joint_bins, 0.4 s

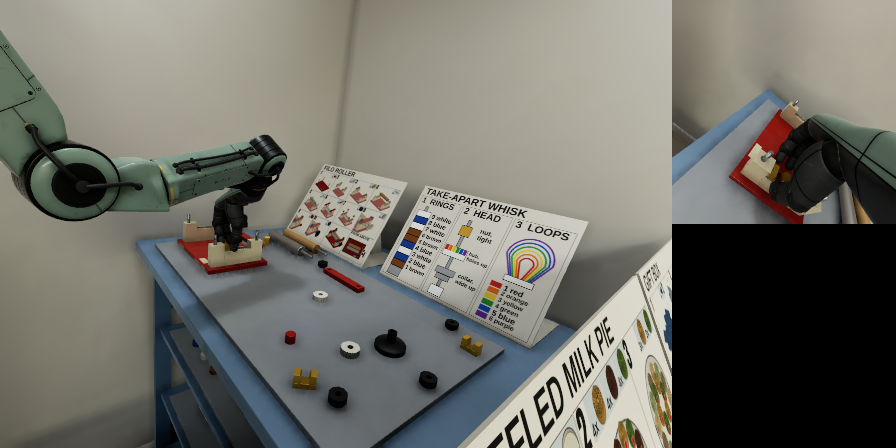R joints -9 24 80 36 -93 -75, 605 208 85, 3 1 -100, 2 100 1, 28, tips 20 33 148, 31 80 150, 8 80 150, -13 48 80. Torso joints 791. Base. Camera 229 -540 370, 68 69 -25, 73 -68 13

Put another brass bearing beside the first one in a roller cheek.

144 121 163 132 104 145 62 128 128 128 128 128 128 128 128 128 128 128 128 128 128 128 128
